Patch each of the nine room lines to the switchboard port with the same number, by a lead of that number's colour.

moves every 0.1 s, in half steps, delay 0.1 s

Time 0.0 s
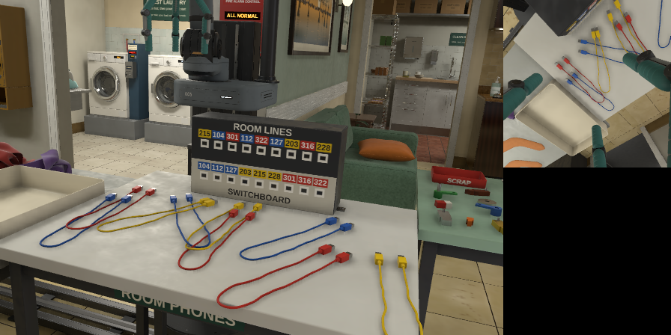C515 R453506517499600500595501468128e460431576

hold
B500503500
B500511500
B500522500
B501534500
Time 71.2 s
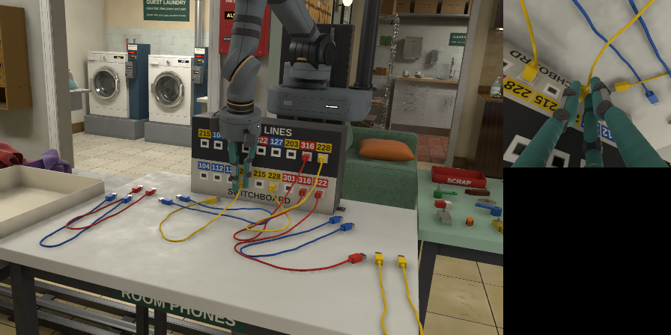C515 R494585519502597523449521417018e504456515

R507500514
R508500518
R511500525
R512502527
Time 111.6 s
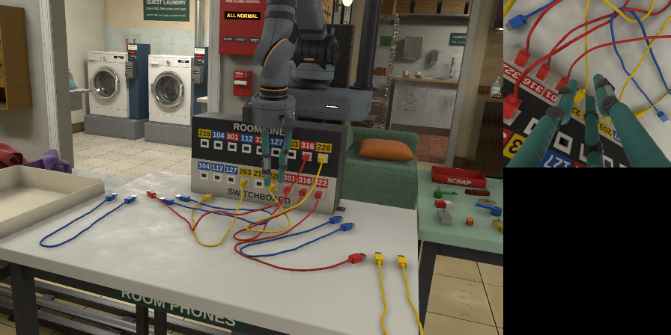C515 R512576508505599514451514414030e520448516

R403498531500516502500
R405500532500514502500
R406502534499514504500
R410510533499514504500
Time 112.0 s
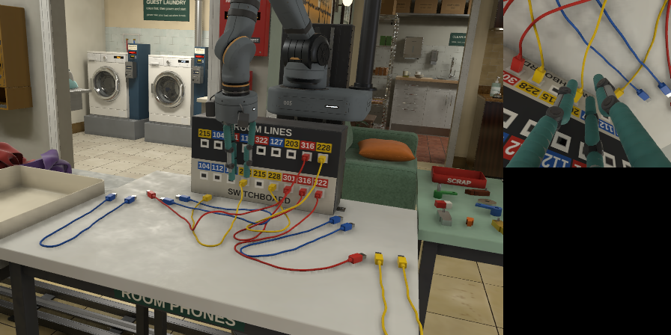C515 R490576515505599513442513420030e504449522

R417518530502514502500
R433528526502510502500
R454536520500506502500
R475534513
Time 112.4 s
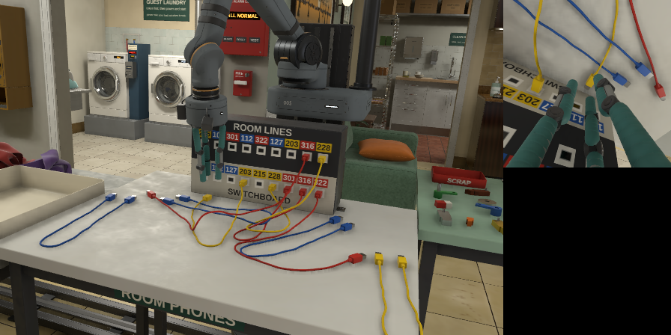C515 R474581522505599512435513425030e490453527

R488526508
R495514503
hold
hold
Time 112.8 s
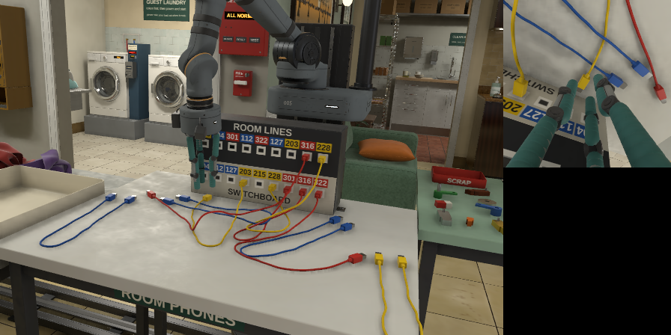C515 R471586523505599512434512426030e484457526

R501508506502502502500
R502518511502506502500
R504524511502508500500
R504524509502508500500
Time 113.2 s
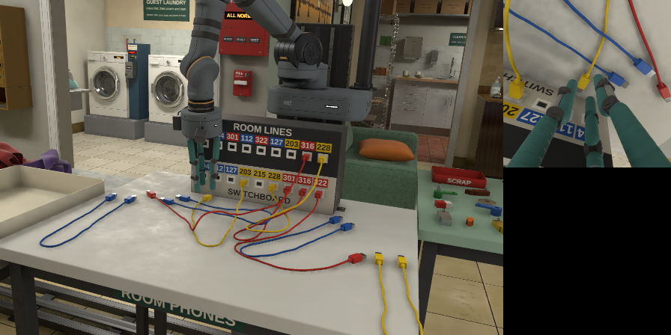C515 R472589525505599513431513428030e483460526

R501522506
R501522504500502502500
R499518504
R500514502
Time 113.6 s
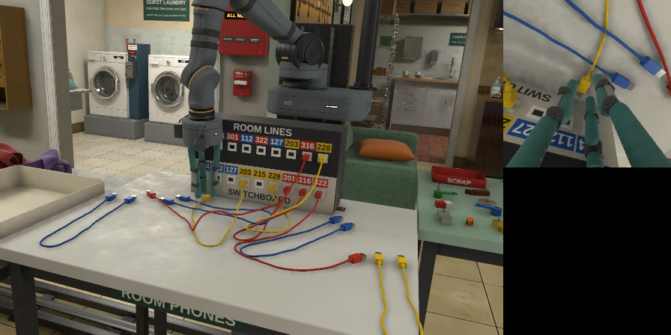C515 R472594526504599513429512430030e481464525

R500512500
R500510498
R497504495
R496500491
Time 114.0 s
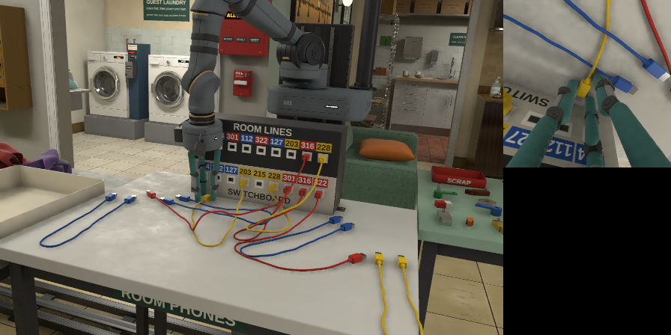C515 R472596526504599513429512430030e481465524

R494500488
R496500489
R499500494
hold
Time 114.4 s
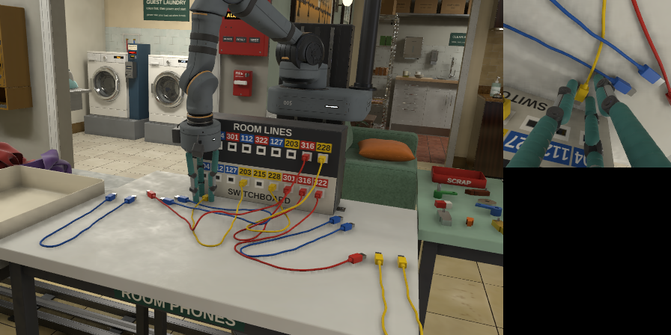C515 R471596524504599513429512430030e481466523

hold
R498500500500498498500
R498502500500496498479
R500502500500494498500
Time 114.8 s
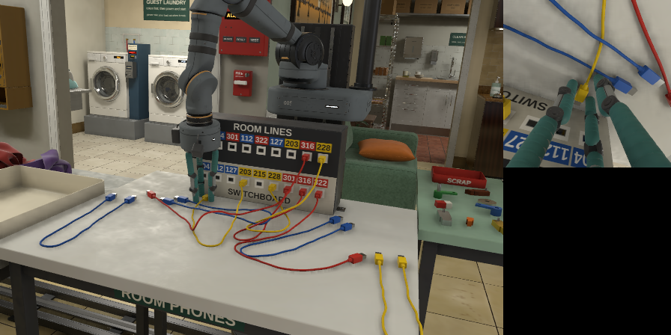C515 R471596524505599513430513429030e480466523

R502500500500492498500
R500500500500494500500
hold
hold
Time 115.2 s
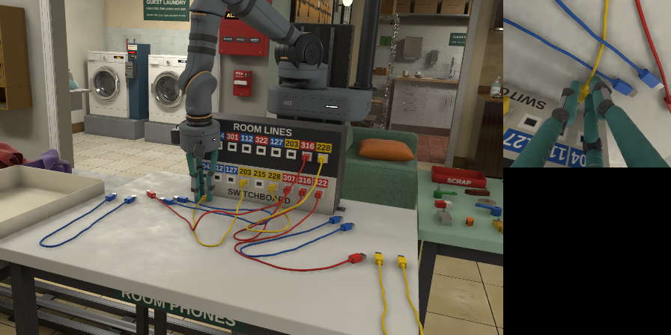C515 R471596524505599514434513426020e480466523

hold
hold
hold
hold
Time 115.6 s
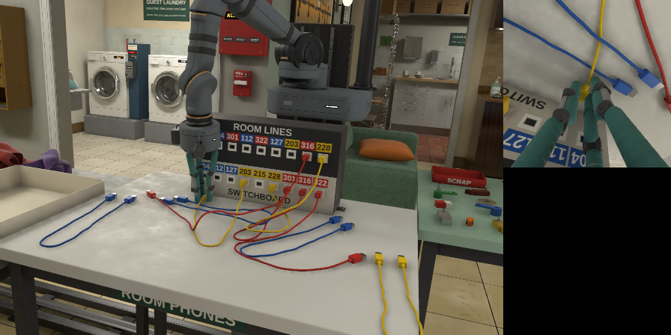C515 R471596524505599514433513427019e480466523

R500476500
R502450498
R509428498500496498500
R520416492502492498500
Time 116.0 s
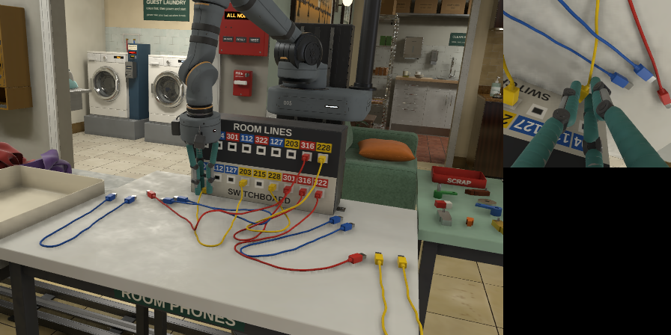C515 R471586523504599513434513426019e485458526

R549424482504492499500
R574440472505490497500
R588456467505488497500
R594464464505488497500
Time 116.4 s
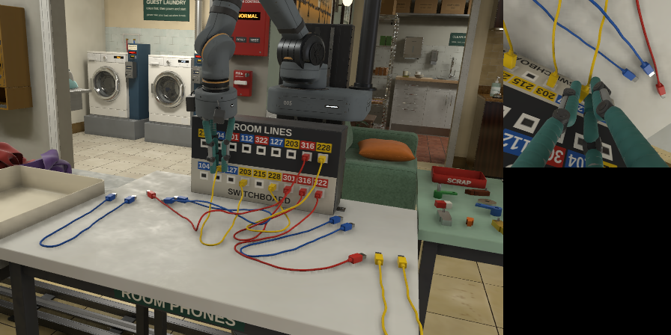C515 R483573519504599516439515422019e497449526

R594468464502490498500
R592468466502492498500
R590470465503494497500
R586472466501496496500
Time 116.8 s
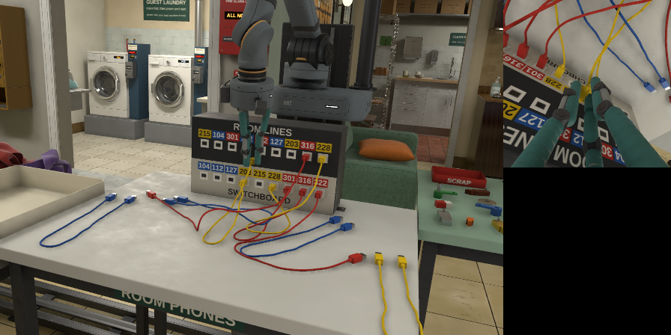C515 R505565510503598519445517418019e519443523

R576476474500498498500
R562482481
R545494492
R529502500
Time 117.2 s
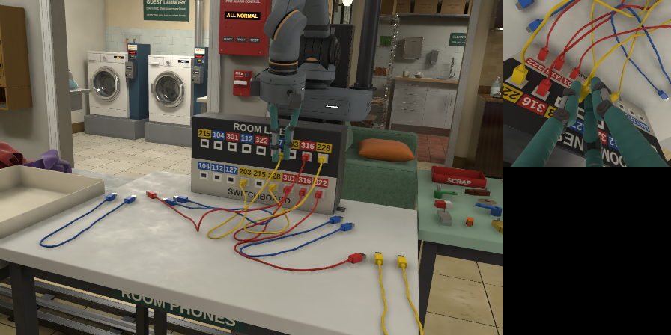C515 R519561506503598519446518418019e530441523

R514504501
hold
R500500500
hold
hold
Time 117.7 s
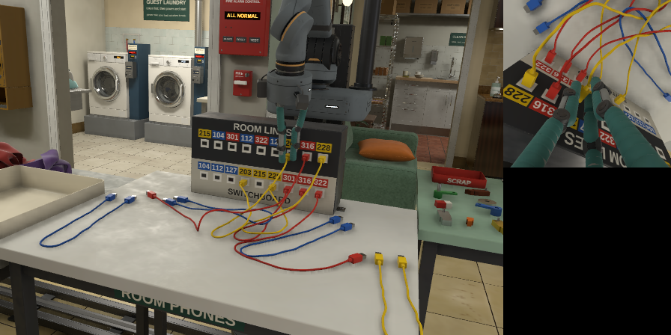C515 R521562506504598519446518418019e531441523

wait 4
R501500504500496500500
R503500507500494500500
R504500509
R504500509
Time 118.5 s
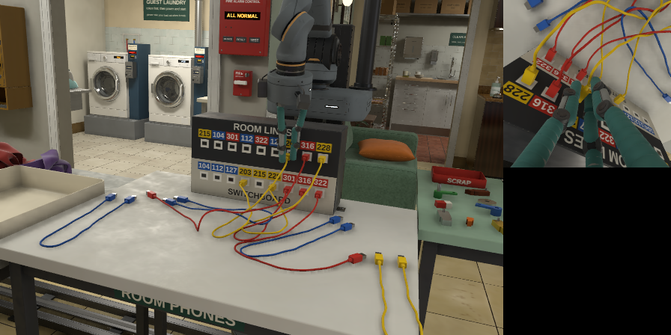C515 R522562507503598519448518416019e531440524

R504500509
R502500509500498500500
R504500509
R504500509500498500500
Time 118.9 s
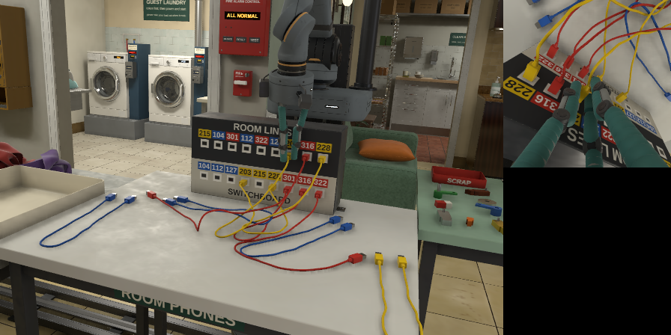C515 R522562509503598519449518416018e532440525

R506500512500498500500
R507500516502498500500
R507500516
R508500520
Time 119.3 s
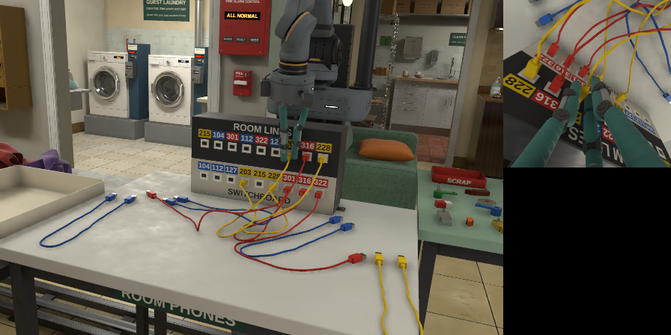C515 R523562509502598517451516414018e533439526

R509500525504500499500
R512500527
R513500525
R512500527
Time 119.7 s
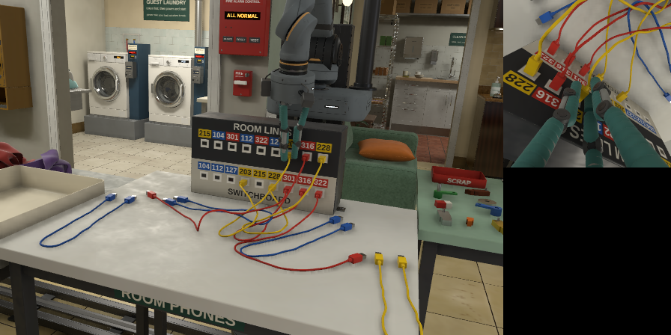C515 R523562511502599517451515414018e533438527

R514500530
R515500534
R514500536
R513500532
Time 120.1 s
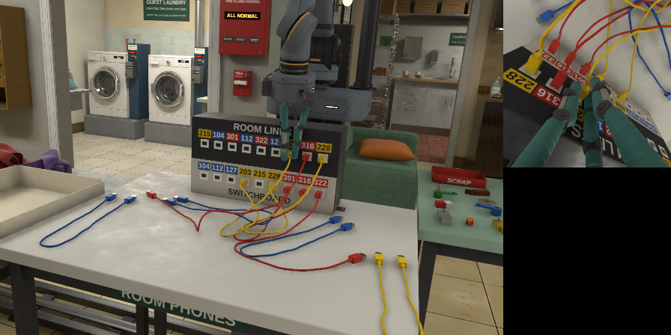C515 R523562512501599516451514414018e534438529

R515500534
R516500537
R515500540
R517500543
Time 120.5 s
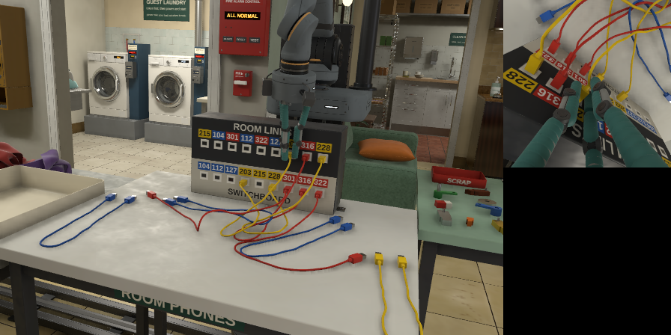C515 R523562512501599515452513413018e534437529

R503496507500500500500
hold
hold
hold
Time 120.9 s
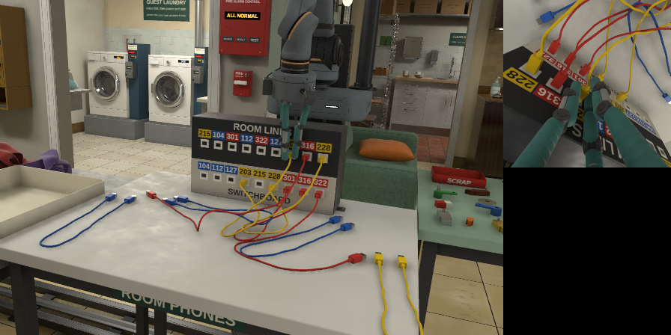C515 R523562512501599513452512413018e534438529

hold
hold
R500498500
R499498496
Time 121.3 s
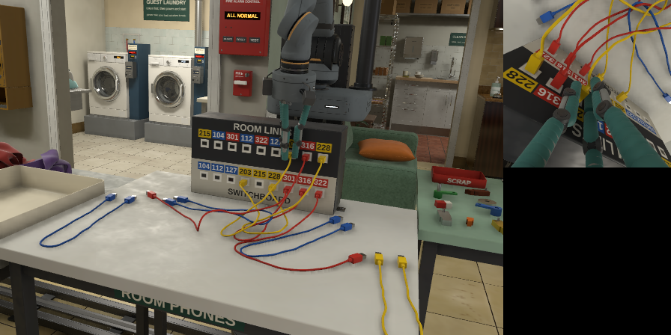C515 R523562512501599514452513413018e534437529

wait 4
R500500500
hold
hold
hold
R500500500500500500510
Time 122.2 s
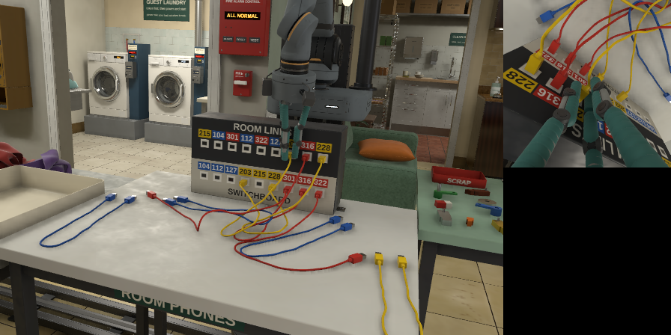C515 R523562512501599515452514413018e534438528

R500500500500500500508
hold
hold
hold
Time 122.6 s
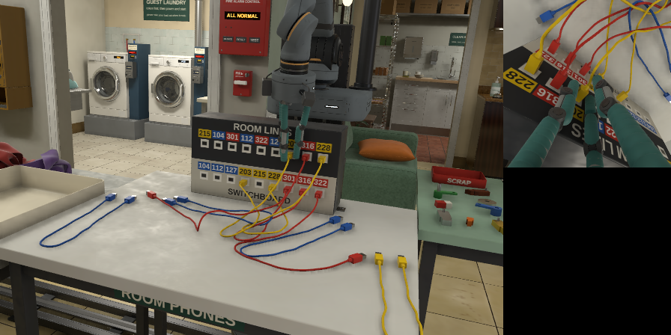C515 R523562512501599515452514414026e534438528

hold
R493482486
R481464473
R452462479500494500500
R424472493500488500504
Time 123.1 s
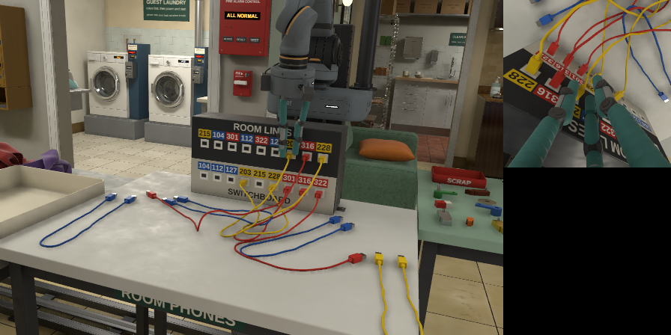C515 R521558509501599515452513413026e533437530

R415484505500478500500
R421494515500466500500
R433500516502462500500
R439502515502464500500
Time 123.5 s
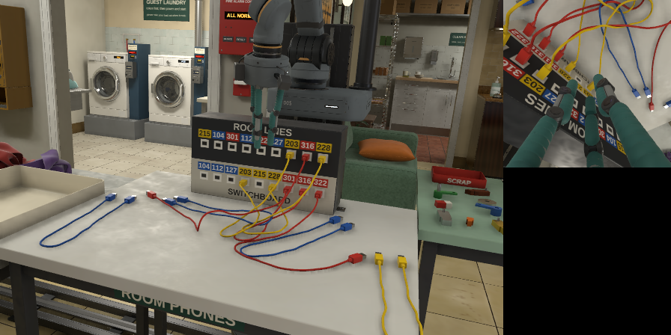C515 R504554509499599515467514407030e524436533

R444506514502464500500
R446510512502464502500
R448516511500464502500
R453520510500462500500
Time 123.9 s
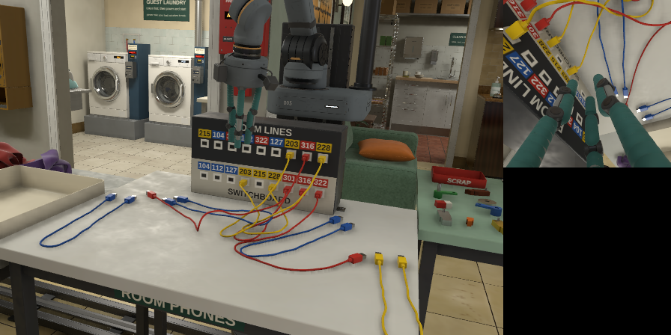C515 R490556513494599515498515401030e515438533

R455524508502464500500
R457528507502464502500
R459534507502464502500
R463538508500464502500
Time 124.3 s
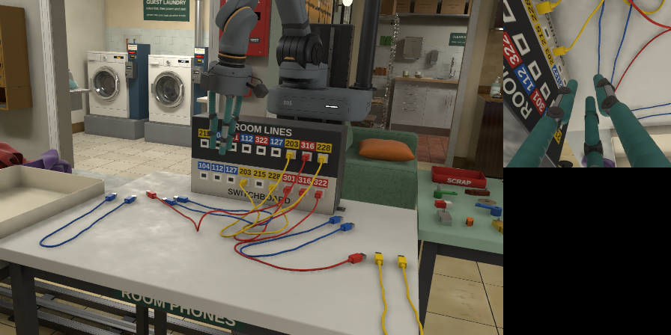C515 R480562515490599514526516405030e508441530

R464540506500464502500
R462544506502464502500
R460548505502464502500
R458552505500464502500
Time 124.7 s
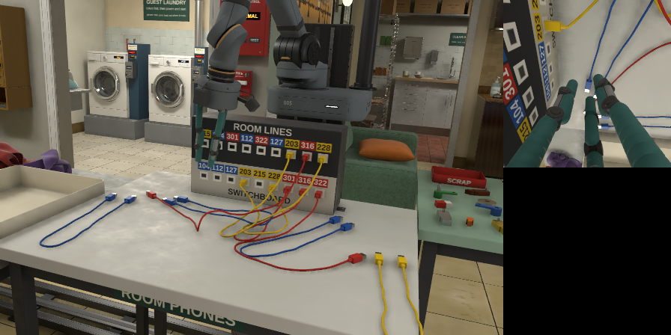C515 R473570516486598511548517414030e501444527

R457554507500468500500
R459552507500474500500
R467538503500486502500
R477526501
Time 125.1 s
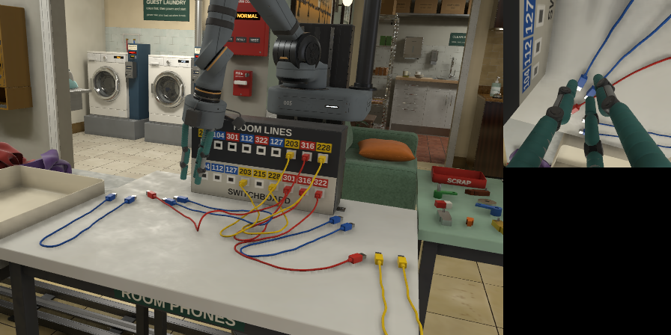C515 R464582518484598508568517429030e490453524

R489512502
R496502501
hold
hold
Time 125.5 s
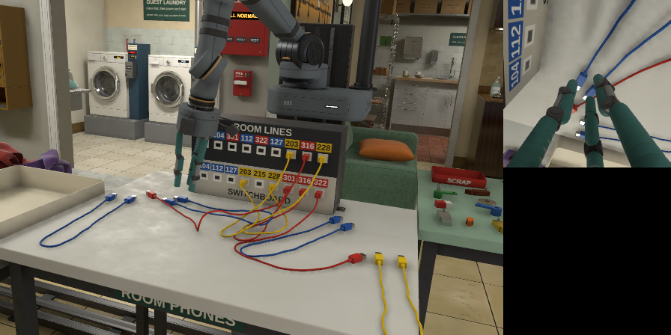C515 R461586518483598507569517430030e488457524

R500508502500502500496
R499520504500504500500
R499524504500506500500
R502524502500506500500
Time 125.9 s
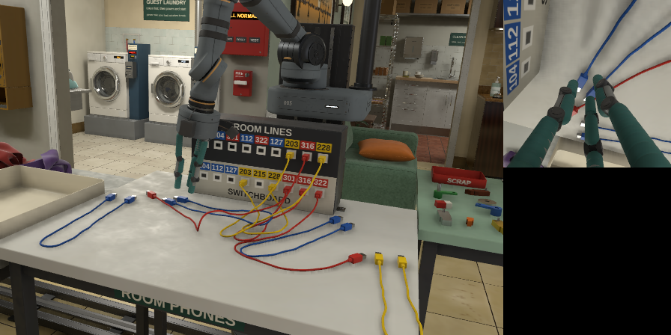C515 R461589518484598508568517428026e487460523

R500522502
R500520502
R500518502
R500514500
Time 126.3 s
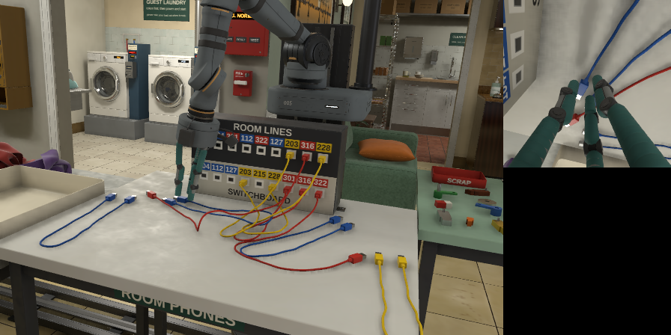C515 R461593519484598508566517427026e487464523

R500512500
R500508500
R500504500
R500502498500500502484
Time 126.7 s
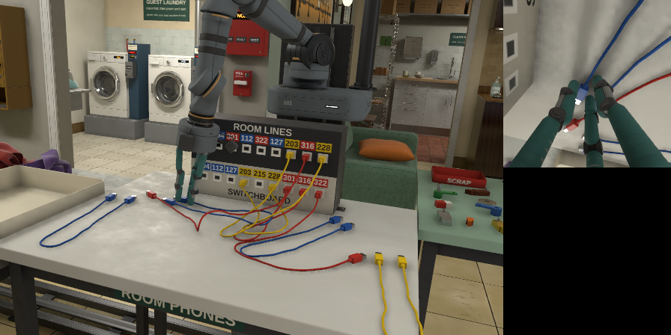C515 R461596519484598508566517427026e487467523

R500500500500496500500
R500500502500494500500
hold
R500500500500498500500
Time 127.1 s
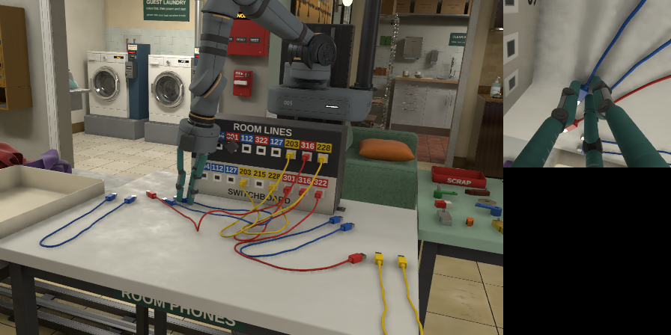C515 R461596519483598507568517429021e488467523

hold
hold
hold
hold
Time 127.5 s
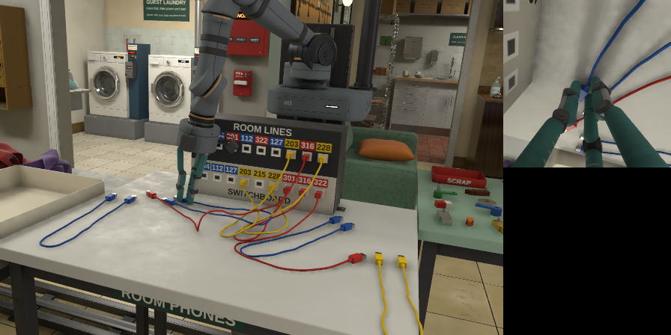C515 R461596519483598507568517429019e488467523

hold
R504482501500508500500
R506464499500518500500
R510464500500528500500
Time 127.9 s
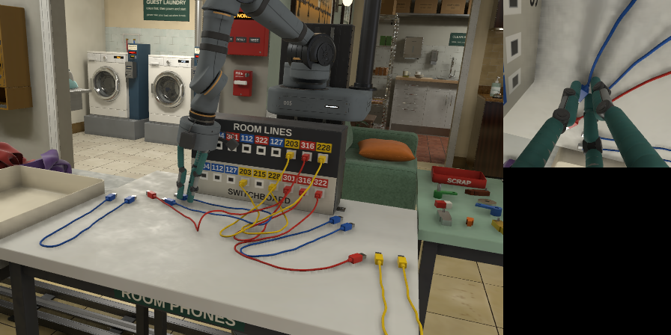C515 R462593519483598508565517426019e488465523

R514472501500534500500
R514478501500536500500
R514480501502536498500
R513480499500538498500
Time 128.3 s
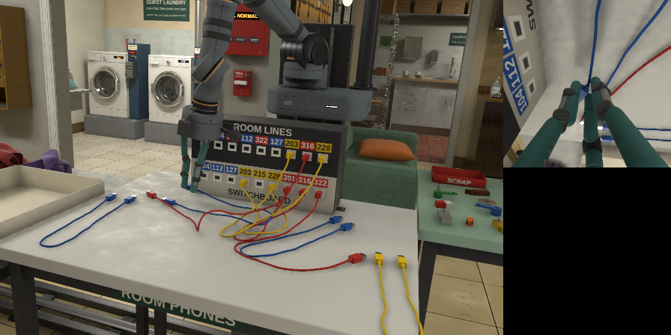C515 R464587519485598512544518412019e490459522

R513482499500538500500
R515482499500538500500
R515482499500536500500
R513482499500536498500
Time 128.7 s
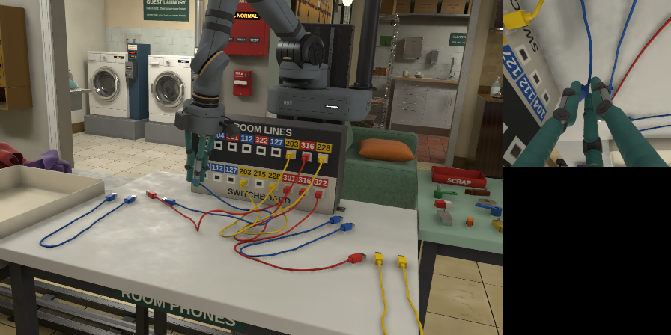C515 R467583519490598516517518403019e491456522

R515484499500536498500
R516486500500536500500
R519486498502536500500
R523488499502538500500
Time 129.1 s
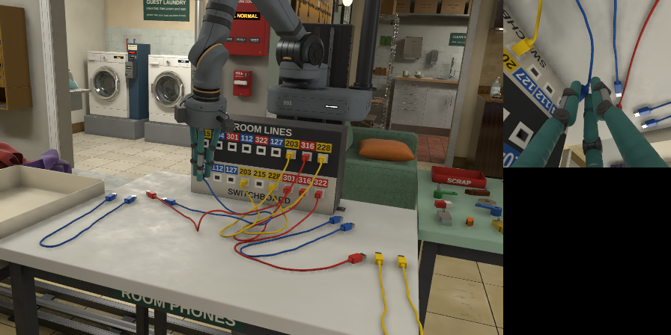C515 R470579519495598519489518402019e493454523

R525492498500538500500
R527500498500536498500
R531506499500534498500
R535516498500528500500
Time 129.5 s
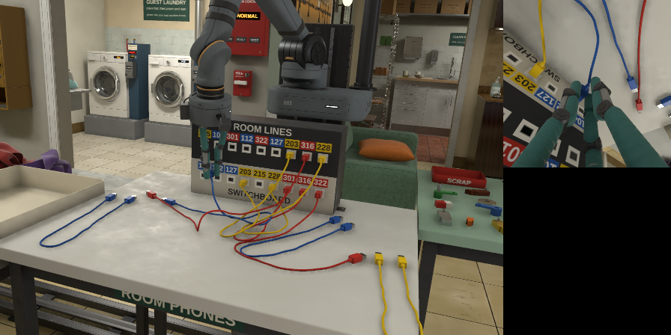C515 R476578518501598520463519409019e495453522

R541524499500520500500
R534526506500510500500
R521522509
R508514508
